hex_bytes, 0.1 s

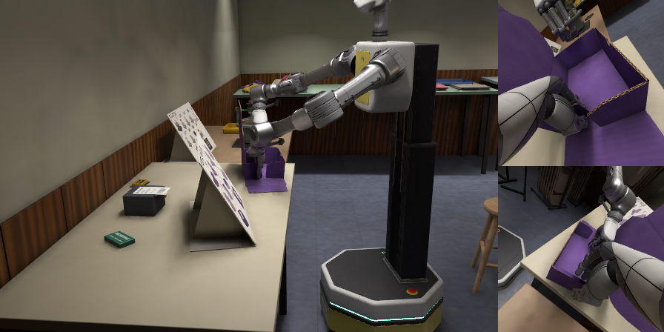R 53 498 2147, 0 100 7, -1 7 -100, 26, tips 15 29 134, 25 72 135, 7 72 135, -11 72 131. L 18 587 1905, -1 100 0, 29 0 -96, 0, tips 17 -40 134, 24 -53 135, 6 -53 133, -11 -52 131. Base. Camera 1385, -1 28 96, 100 3 0

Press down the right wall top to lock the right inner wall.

800801835800800800C09800800800800800800800800800800800800800800800800800800FFF800800800800800800800800800800800800800800800
